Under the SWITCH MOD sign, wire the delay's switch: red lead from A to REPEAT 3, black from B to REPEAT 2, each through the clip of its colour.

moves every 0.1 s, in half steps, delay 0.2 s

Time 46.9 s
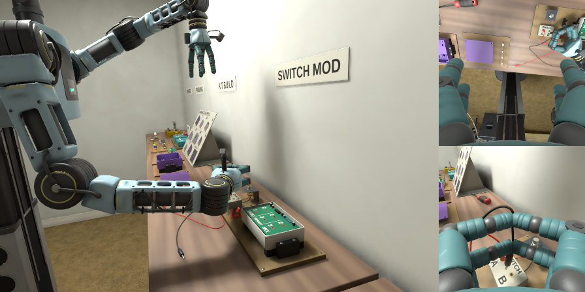C511 R506558437525506597597500475000t519497610i519506610m481505609r481495609e418537374 L486479474500600500537500407112t519566631i519434631m481434631r481566631e417438506

hold
hold
hold
hold
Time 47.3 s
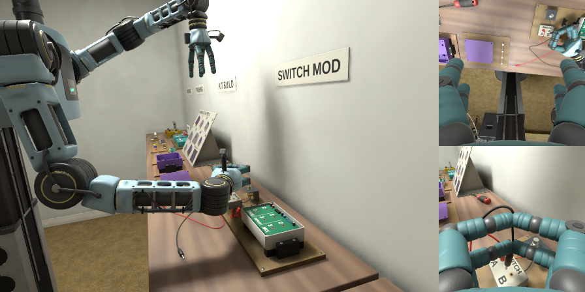C511 R506558437525506597597500475000t519497610i519506610m481505609r481495609e418537374 L486479474500600500537500407112t519566631i519434631m481434631r481566631e417438506

hold
hold
hold
hold
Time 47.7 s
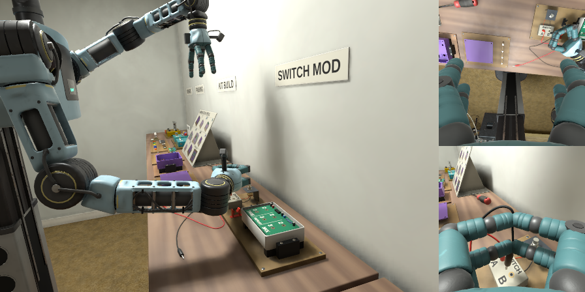C511 R506558437525506597597500475000t519497610i519506610m481505609r481495609e418537374 L486479474500600500537500407112t519566631i519434631m481434631r481566631e417438506

hold
R498502501500500496500
R497508502499500491500
R497514502498500485500
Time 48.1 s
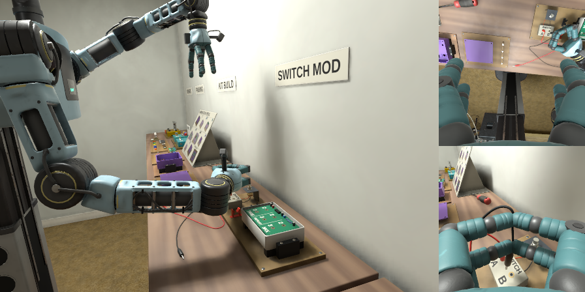C511 R506558437525506597597499475000t519497610i519506610m481505609r481495609e418537374 L486479474500600500537500407112t519566631i519434631m481434631r481566631e417438506

R497518502499500482500
R497520499500500484500
R497518499500500488500
R497514499499500494500
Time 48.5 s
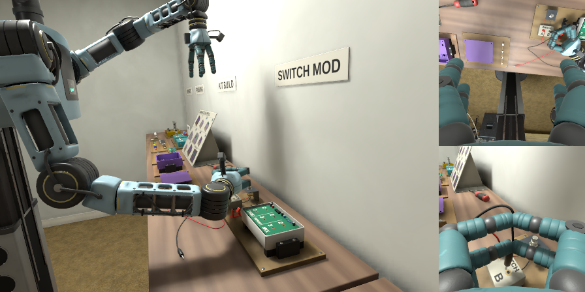C511 R506561437526504597596492475000t519497610i519506610m481505609r481495609e418537374 L486479474500600500537500407112t519566631i519434631m481434631r481566631e417438506

R497510502
hold
hold
R497500499
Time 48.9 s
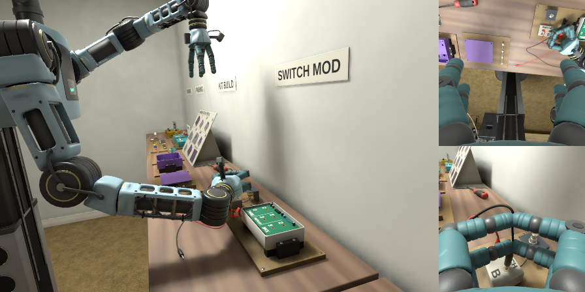C511 R506563437526503597596488475000t519497610i519506610m481505609r481495609e419537375 L486479474500600500537500407112t519566631i519434631m481434631r481566631e417438506

hold
hold
hold
hold
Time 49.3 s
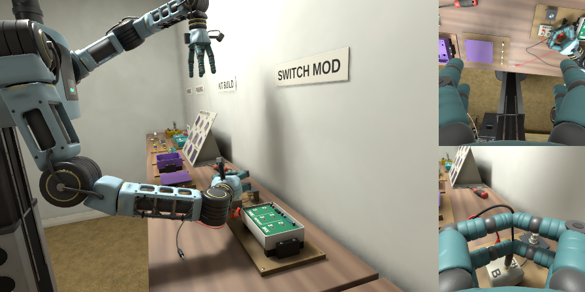C511 R506563437526504597596488475000t519497610i519506610m481505609r481495609e419537375 L486479474500600500537500407112t519566631i519434631m481434631r481566631e417438506

R496502500
R496504500
R493504500
R493506500
R493508500
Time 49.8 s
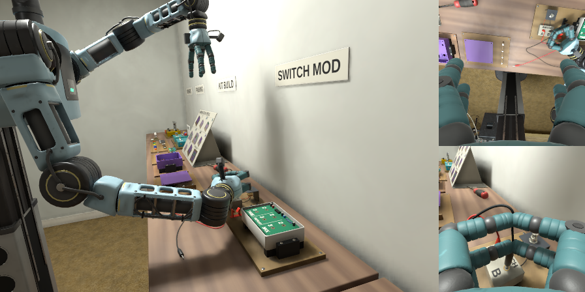C511 R505563437526504597596488475000t519497610i519506610m481505609r481495609e419537375 L486479474500600500537500407112t519566631i519434631m481434631r481566631e417438506

R496512500
R497514499
R497516499
R497518499
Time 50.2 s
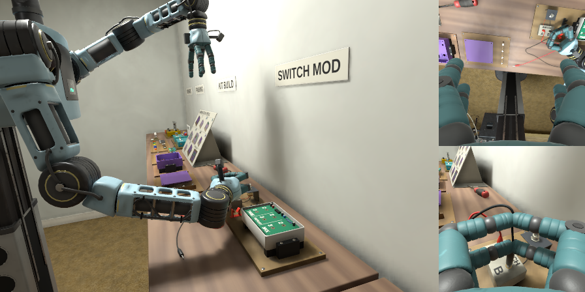C511 R505564437526504597596488475000t519497610i519506610m481505609r481495609e419537375 L485479474500600500537500407112t519566631i519434631m481434631r481566631e417438506

R497520499
R498522501t500513488i500481482m500482483r500518482
R500522500t500511490i500483485m500484486r500516486
R500524500t500509492i500486488m500487489r500513489
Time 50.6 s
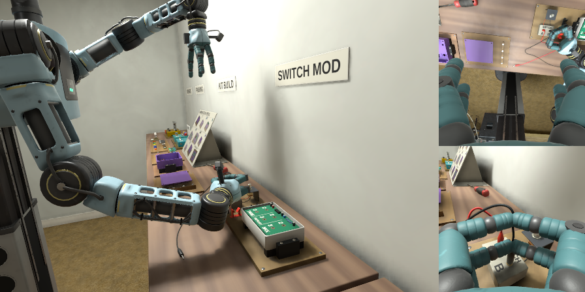C511 R504566437526504597596488475000t519497610i519506610m481505609r481495610e420536376 L485479474500600500537500407112t519566631i519434631m481434631r481566631e417438506

R500528500t500508494i500488491m500489492r500511492
R501532502t500506496i500491494m500492494r500508494
R501536502t500504497i500494496m500494496r500505496
R505504501500500500500m500494497 L508504502
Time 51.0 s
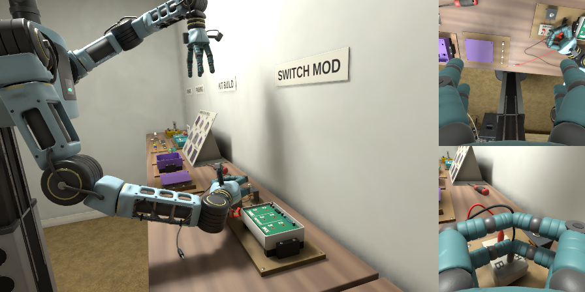C511 R504567437526503597596487475000t519496610i519506610m481505609r481495610e421536376 L484479474500600500537500407112t519566631i519434631m481434631r481566631e417438506

R504502502501500502500t500505497m500494497
Ri500492495r500507495
Rt500506496m500493496r500508494
R499496505502500499500i500491494r500509494
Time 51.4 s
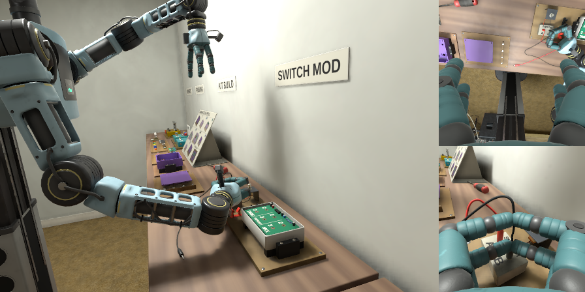C511 R505568436526504597596487475000t519496610i519507611m481505609r481493610e420536376 L485479474500600500537500407112t519566631i519434631m481434631r481566631e417438506

Rt500506495i500490493m500493495r500510493
Rt500507495m500492495
Ri500489492m500491494r500511492
R498498501500500500500t500507494
Rt500508494i500488491m500490493r500512492
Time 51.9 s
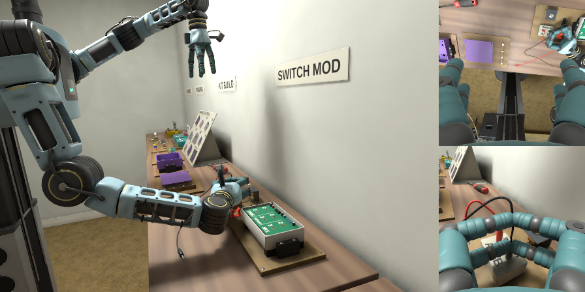C511 R505568436526504597596488475000t519496610i519507611m481505609r481493610e420536376 L486479474500600500537500407112t519566631i519434631m481434631r481566631e417438506

Rr500513491
Rt500508493i500487490m500489492r500513490
R498498501i500487489m500488491r500513489
Rt500509493i500486489r500514489
Rt500509492i500486488m500487490r500515488
Ri500485487m500487489
Rt500510492m500486489r500516487
Rt500510492i500484487m500486488r500516486
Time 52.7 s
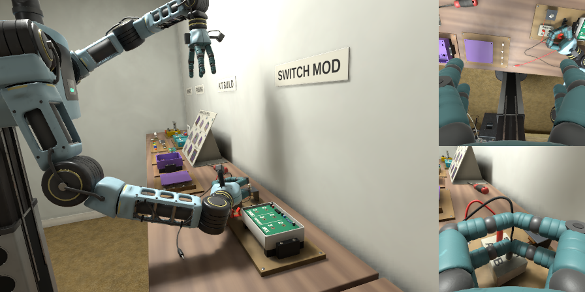C511 R505568436526504597596488475000t519497610i519506610m481505609r481493611e420536376 L486479474500600500537500407112t519566631i519434631m481434631r481566631e417438506

Rt500510491i500484486m500485487
Rt500511491i500483486r500517485
Ri500483485m500484486r500517484
Rt500510491m500485487r500517485
R498498504500498500500t500503495i500492491m500493492r500509490
R497498507t500491498i500505497m500507498r500495496
Rt500488499i500513499m500514500r500488498
Rt500488501m500516501r500486500
Rt500491501
R497498499m500505501r500495501
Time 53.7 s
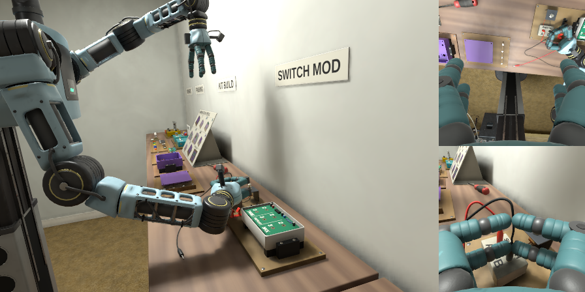C511 R505568437525504597596488475004t519490608i519510608m481510608r481490608e420536376 L486479474500600500537500407112t519566631i519434631m481434631r481566631e417438506

R494498494m500501500r500499500
R495498487i500501500
R490496476
R489490462
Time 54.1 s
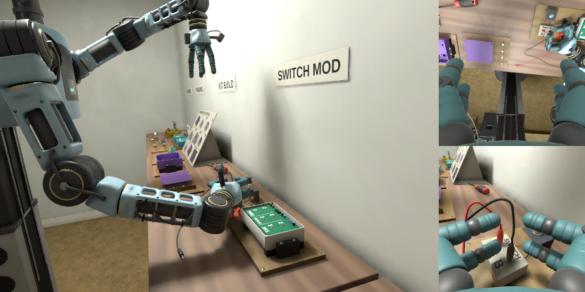C511 R505568437525504597596488476022t519481609i519519609m481520609r481480609e420536376 L486479474500600500537500407112t519566631i519434631m481434631r481566631e417438506

R484482449
R481472441
R481466441
R485464448
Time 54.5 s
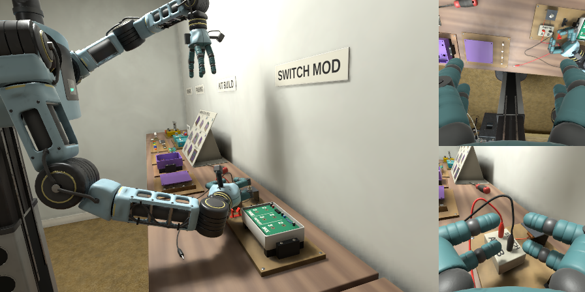C511 R503566430525504597596488475022t519481609i519520609m481520609r481480609e416537371 L486479474500600500537500407112t519566631i519434631m481434631r481566631e417438506

R488470461
R491478473
R495486487
R495492496
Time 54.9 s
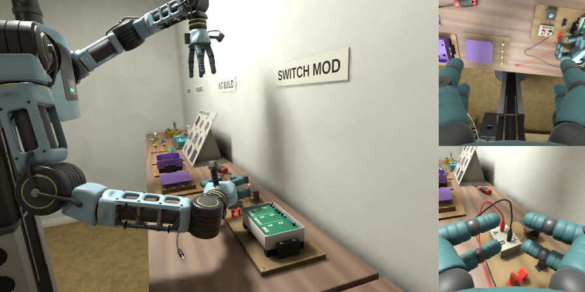C511 R501561422525504597596488475022t519481609i519520609m481520609r481480609e413537367 L486479474500600500537500407112t519566631i519434631m481434631r481566631e417438506

hold
hold
hold
R498500501496498500500i500499500m500499500r500501500
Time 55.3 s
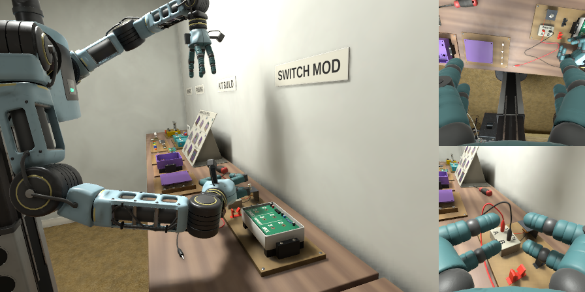C511 R500559420525504597596488476022t519481609i519520609m481520609r481480609e412537366 L486479474500600500537500407112t519566631i519434631m481434631r481566631e417438506

R499502503489496502500t500503499i500495498m500495498r500505498
R500504504480494505500t500503500i500497500m500497500r500503500
R501506506472490508500t500503499i500495498m500495498r500505498
R502508508460486510500t500500501i500500501m500500501r500500501
R503512510449484512500m500500501r500500501
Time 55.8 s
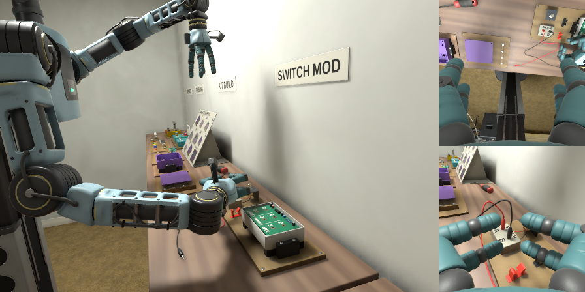C511 R501560420522511597597488479017t519483608i519516608m481517608r481483608e414536364 L486479474500600500537500407112t519566631i519434631m481434631r481566631e417438506

R504514511440482513500
R504514511434480511500
R504516511432478508500
R504516511431478506500
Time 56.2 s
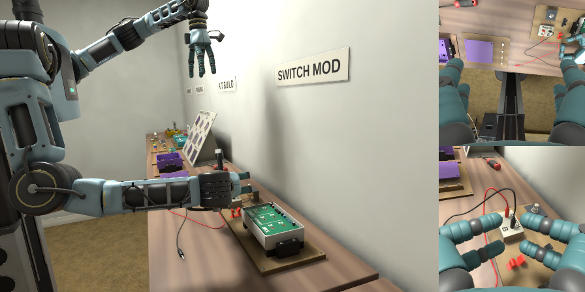C511 R501563422511540591599491492017t519483609i519516609m481517609r481483609e421533358 L486479474500600500537500407112t519566631i519434631m481434631r481566631e417438506

R504516511429478503500
R504514511428480501500
R506512510432480499500
R506512510435482497500
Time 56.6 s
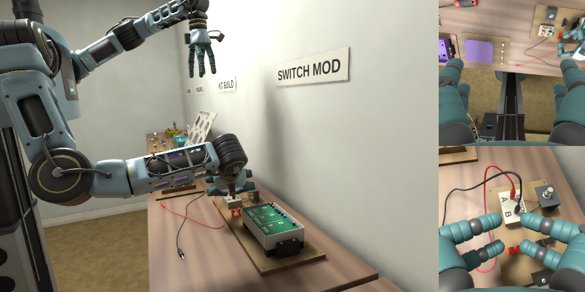C511 R502567424499573568600495508017t519483609i519516609m481517609r481483609e433527357 L486479474500600500537500407112t519566631i519434631m481434631r481566631e417438506

R505510509446484495500
R502508508455486495500
R501504506467490496500
R500502504477492497500
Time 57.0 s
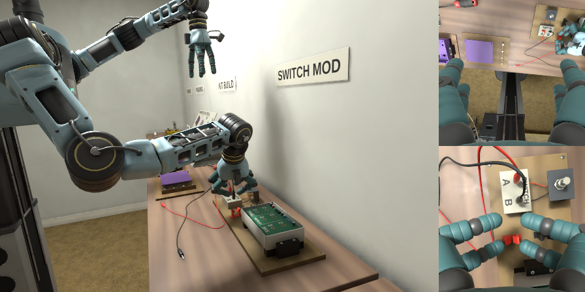C511 R503570425494592538598498519017t519483609i519516609m481517609r481483609e443523362 L486479474500600500537500407112t519566631i519434631m481434631r481566631e417438506

R499500503487496498500
hold
hold
hold
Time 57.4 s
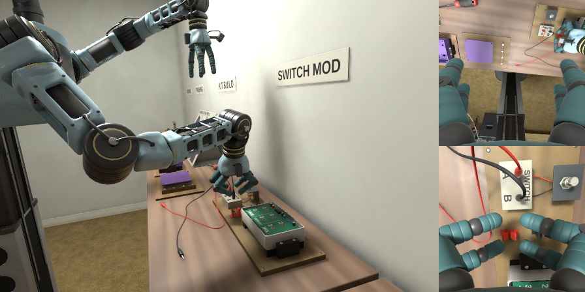C511 R504571425494597525597500524017t519483609i519516609m481517609r481483609e446522365 L486479474500600500537500407112t519566631i519434631m481434631r481566631e417438506

R493502500503500498500t500499500i500502500m500502500r500498500
R486504499506502494500
R476510498511504491500
R466514497517506485500
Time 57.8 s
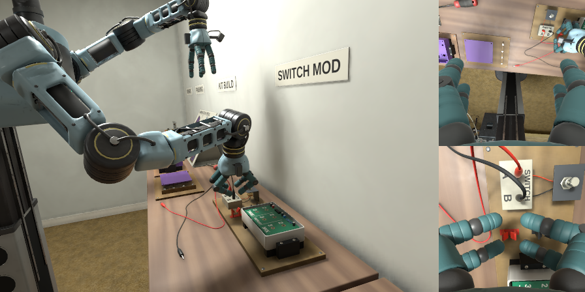C511 R504571425495597525597499524018t519483609i519517609m481517609r481483609e445522365 L486479474500600500537500407112t519566631i519434631m481434631r481566631e417438506

R456522496524508481500
R449524496528510476500
R450524495528510476500
R454520497524510478500
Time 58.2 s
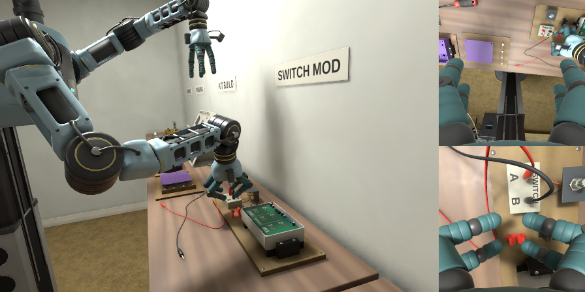C511 R499574425503594533597490520020t519482609i519518609m481519609r481482609e438525358 L486479474500600500537500407112t519566631i519434631m481434631r481566631e417438506

R464514498519506484500
R474510499513504490500
R487504501508502493500
hold
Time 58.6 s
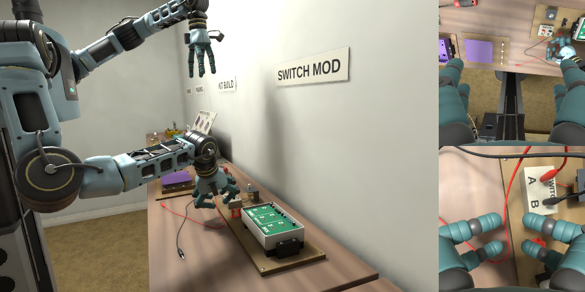C511 R492577424517587547596475512020t519482609i519518609m481519609r481482609e423528349 L486479474500600500537500407112t519566631i519434631m481434631r481566631e417438506

hold
hold
R498504501
R499508505503502501500
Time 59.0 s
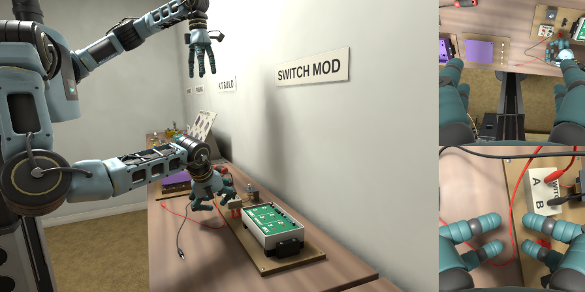C511 R491578424519585549595472511020t519482609i519518609m481519609r481482609e422528348 L486479474500600500537500407112t519566631i519434631m481434631r481566631e417438506

R502518511
R504524514505502501500
R503528517505502501500
R503526517
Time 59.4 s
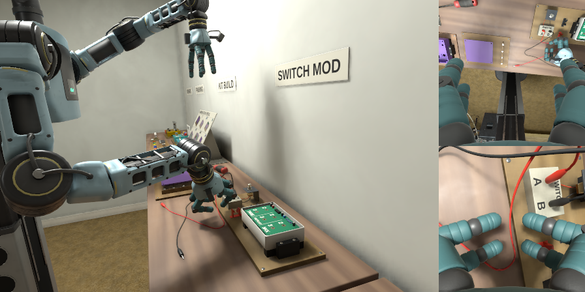C511 R491580425519585550596473510020t519482609i519518609m481519609r481482609e421529349 L486479474500600500537500407112t519566631i519434631m481434631r481566631e417438506

R502520515
R502512511
R500506504
hold
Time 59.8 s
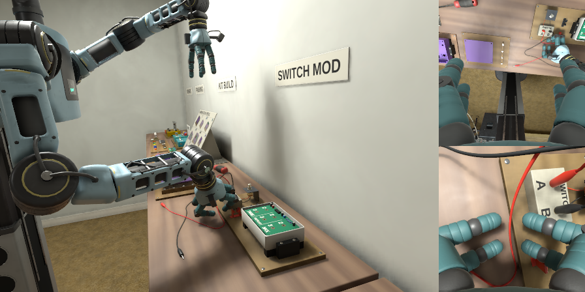C511 R492584428519584551596473508020t519482609i519518609m481519609r481482609e422530352 L486479474500600500537500407112t519566631i519434631m481434631r481566631e417438506

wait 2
Rt500505500i500495500m500495500r500505500
hold
Rt500505500i500495500m500495500r500505500
Rt500505500i500495500m500495500r500505500
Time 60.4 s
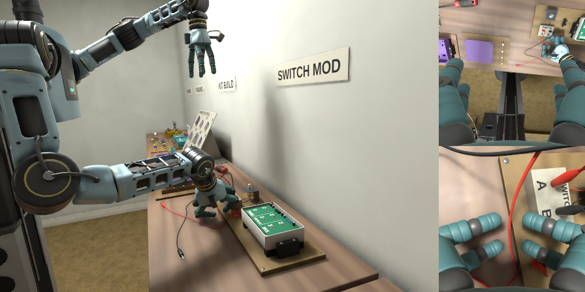C511 R492585428519584551596473508016t519484609i519516609m481517609r481483609e422530353 L486479474500600500537500407112t519566631i519434631m481434631r481566631e417438506

Rt500505500i500495500m500495500r500505500
Rt500505500i500495500m500495500r500505500
Rt500505500i500495500m500495500r500505500
Rt500505500i500495500m500495500r500505500
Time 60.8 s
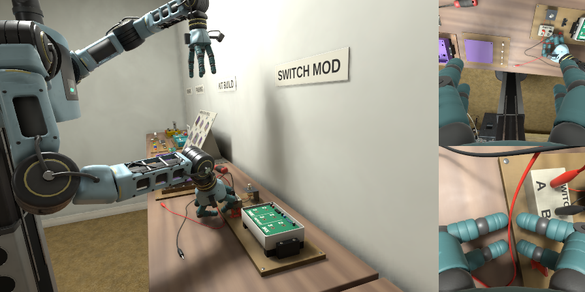C511 R492585428519584551596473508004t519491609i519511609m481511609r481489609e422530352 L486479474500600500537500407112t519566631i519434631m481434631r481566631e417438506

R496498500t500505500i500495500m500495500r500505500
R496494500t500506499i500494499m500495500r500505500
R497488499i500494499r500505500
R499478498i500493498m500494499r500506499
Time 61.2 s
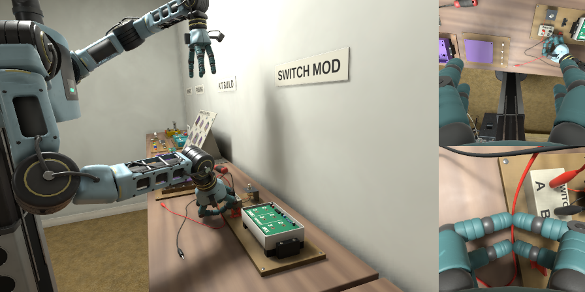C511 R492585428519584551596473508000t519495611i519508611m481507609r481494610e422530352 L486479474500600500537500407112t519566631i519434631m481434631r481566631e417438506

R499472494t500503498i500497498
R500470493m500493498
R500474493t500508493i500489491m500491492r500510491
Rt500512488i500482484m500484484r500517483
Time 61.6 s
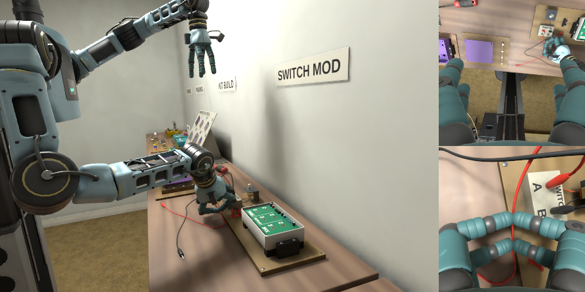C511 R492581427519584551596473508000t519495612i519508612m481507612r481494612e422530351 L486479474500600500537500407112t519566631i519434631m481434631r481566631e417438506

Rt500516484i500478477m500480477r500522475
Rt500515486m500480479r500521477
Ri500479479
hold
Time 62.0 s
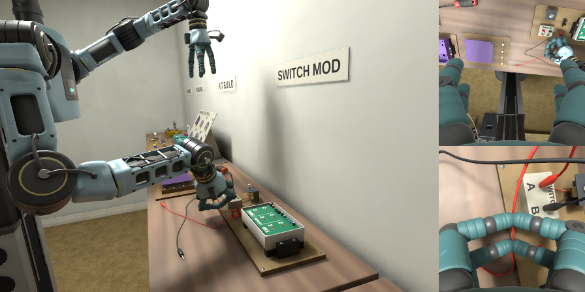C511 R493579427519584551596473508000t519497610i519506610m481505610r481495611e423529350 L486479474500600500537500407112t519566631i519434631m481434631r481566631e417438506

hold
R498496497496500500500
R499494491490500503500
R504494484483496506500
R507494477473494509500
R515496470461492512500
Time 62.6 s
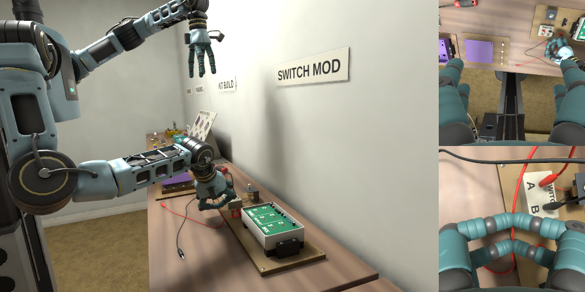C511 R493579426519585550596474509000t519497610i519506610m481505610r481495611e423529350 L486479474500600500537500407112t519566631i519434631m481434631r481566631e417438506

R522494470451490515500
R532496472447490516500
R540496478448490515500
R541498487456492512500
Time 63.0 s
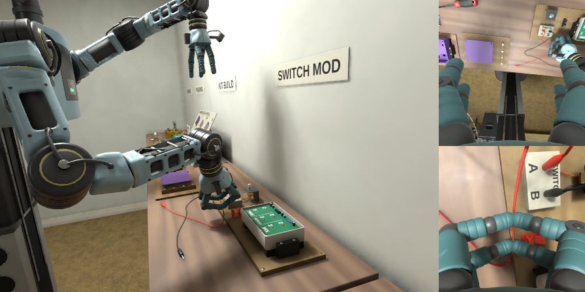C511 R495578421511594533597483517000t519497610i519506610m481505610r481495611e431527353 L486479474500600500537500407112t519566631i519434631m481434631r481566631e417438506

R538496493464494510500
R529496499475496506500
R522498501485498502500
hold
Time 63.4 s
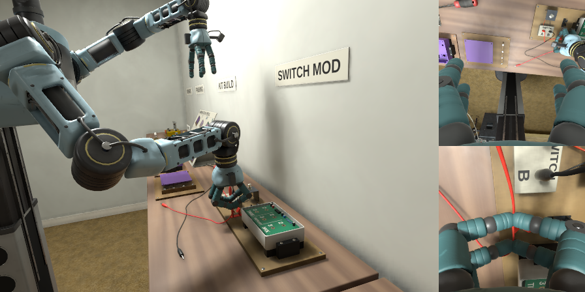C511 R503578418501600505597498526000t519497610i519506610m481505610r481495611e445522365 L486479474500600500537500407112t519566631i519434631m481434631r481566631e417438506

R504498502
hold
R498498501
hold
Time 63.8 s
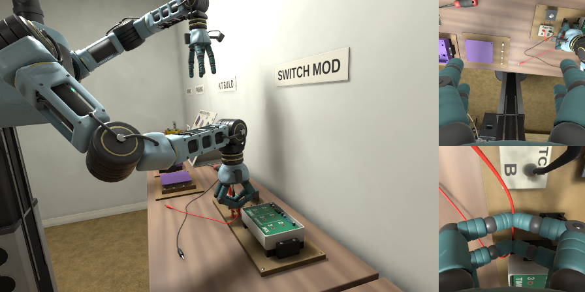C511 R505578418500600500597500526000t519497610i519506610m481505610r481495611e447521367 L486479474500600500537500407112t519566631i519434631m481434631r481566631e417438506

hold
R497504499
R497512499498498501500
R497520499
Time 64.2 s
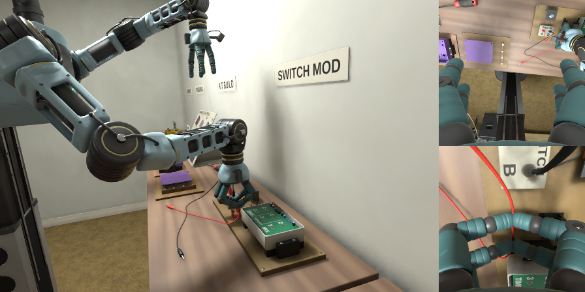C511 R505579418501600500597499526000t519497610i519506610m481505610r481495611e447522367 L486479474500600500537500407112t519566631i519434631m481434631r481566631e417438506

R498526501
R498526501
R497526499
R496522500
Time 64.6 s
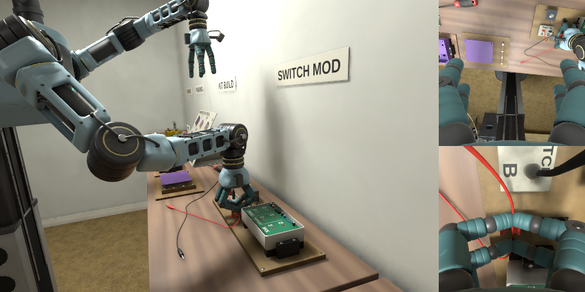C511 R505583417500600500596500527000t519497610i519506610m481505610r481495611e446522368 L486479474500600500537500407112t519566631i519434631m481434631r481566631e417438506

R493518500
R490512499m500481480
R489508497
R489502497
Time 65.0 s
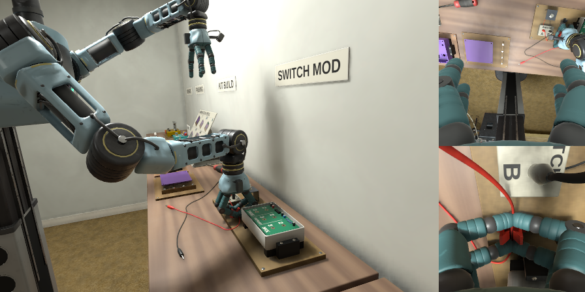C511 R504586417500600500596500527000t519497610i519506610m481505610r481495611e446523369 L486479474500600500537500407112t519566631i519434631m481434631r481566631e417438506

R490500499
hold
hold
hold
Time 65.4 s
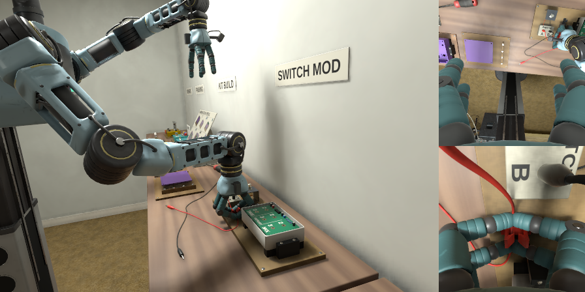C511 R503587417500600500596500527000t519497610i519506610m481505610r481495611e445523368 L486479474500600500537500407112t519566631i519434631m481434631r481566631e417438506

R497500499501500502500t500514487m500481481r500520479
Rt500505495i500488490m500490491r500512490
Rt500485506i500510504m500511505r500489504
Rt500471509i500528509m500529509r500471508
Rt500471508i500532508m500532508r500468508
